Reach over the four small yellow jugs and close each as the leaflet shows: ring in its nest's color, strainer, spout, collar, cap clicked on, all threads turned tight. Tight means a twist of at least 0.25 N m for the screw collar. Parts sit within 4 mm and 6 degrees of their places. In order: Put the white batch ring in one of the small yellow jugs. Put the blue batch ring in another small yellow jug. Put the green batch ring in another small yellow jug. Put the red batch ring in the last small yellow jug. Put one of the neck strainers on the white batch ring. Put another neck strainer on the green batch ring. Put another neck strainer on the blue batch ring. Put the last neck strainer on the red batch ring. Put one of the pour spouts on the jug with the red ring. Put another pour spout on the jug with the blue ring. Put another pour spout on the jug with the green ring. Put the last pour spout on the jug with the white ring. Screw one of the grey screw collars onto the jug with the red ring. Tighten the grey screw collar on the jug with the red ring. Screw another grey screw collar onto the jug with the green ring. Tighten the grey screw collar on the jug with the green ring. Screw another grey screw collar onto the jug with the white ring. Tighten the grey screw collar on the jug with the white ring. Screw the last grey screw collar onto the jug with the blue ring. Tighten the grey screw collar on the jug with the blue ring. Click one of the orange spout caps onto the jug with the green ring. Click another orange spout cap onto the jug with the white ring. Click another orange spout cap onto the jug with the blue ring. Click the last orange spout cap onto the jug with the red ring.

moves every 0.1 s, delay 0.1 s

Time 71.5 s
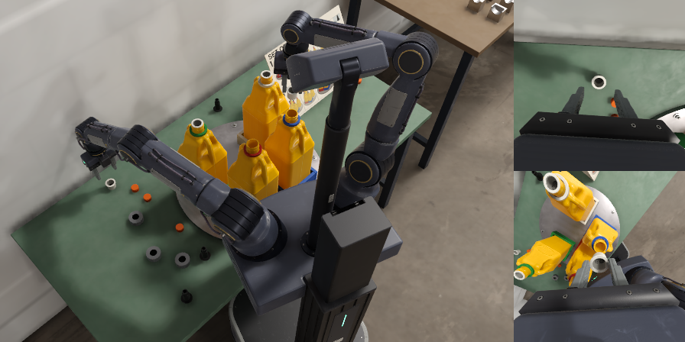C555 R531790528500600500599500489036e600723492 L372888522500600500574500568056e424792477

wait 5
R502500500
hold
hold
R502499499
hold
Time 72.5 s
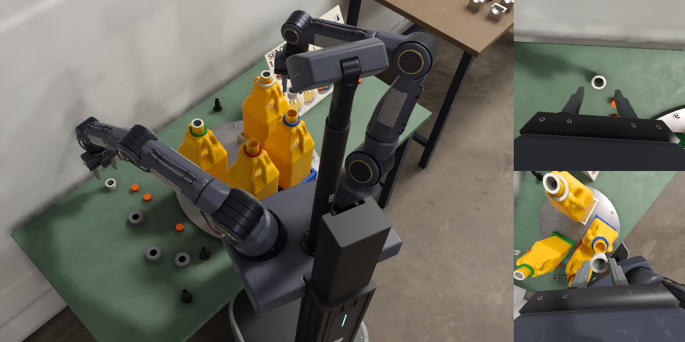C555 R531790528500600500599500489036e600723492 L372888522500600500574500568056e424792477

hold
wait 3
R502516499 L501513499
R503532499 L501527498
R502537499 L502531498
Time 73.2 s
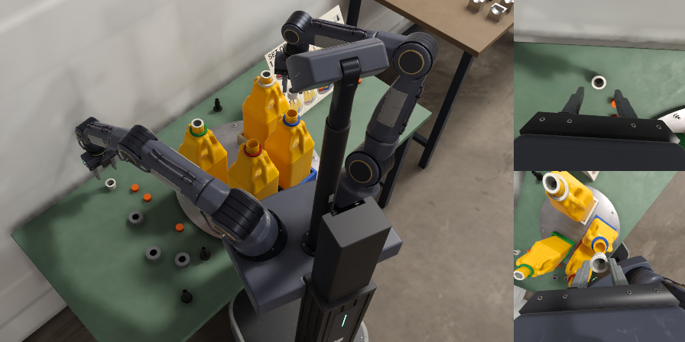C555 R531797528500600500599500489036e600723492 L372894522500600500574500568056e424796477

R502532500 L501524499500500500500
R502525499 L501519500
R502517499 L501515499
R501511499 L501508499
